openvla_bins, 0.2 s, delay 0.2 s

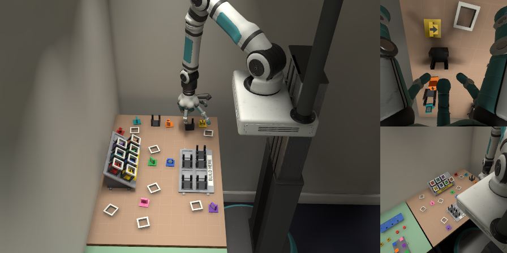R -10 -48 2030, -3 76 65, -75 41 -52, 101, tips 0 -119 127, 111 -36 129, 22 30 147, 12 -17 93, -35 -12 147. Base. Camera 2219, 3 -76 -65

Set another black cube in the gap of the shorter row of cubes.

128 128 128 128 128 128 163 128 128 128 128 128 128 128 128 128 128 128 128 128 128 128 128 128 128
